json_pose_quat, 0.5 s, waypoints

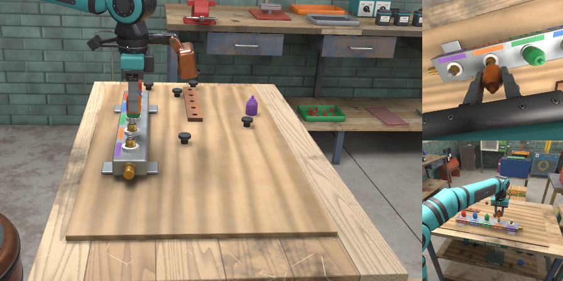R 675 -196 129, 0 0 -100, -6 100 0, 31. Camera 788 -1309 525, 5 92 -40, 100 -4 5
{"arm": {"position": [0.675, -0.196, 0.129], "rotation": [0.002, -0.032, 0.999, 0.001], "gripper": 0.031}}

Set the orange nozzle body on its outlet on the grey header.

{"arm": {"position": [0.671, -0.201, 0.118], "rotation": [0.001, -0.032, 0.999, 0.000], "gripper": 0.024}}
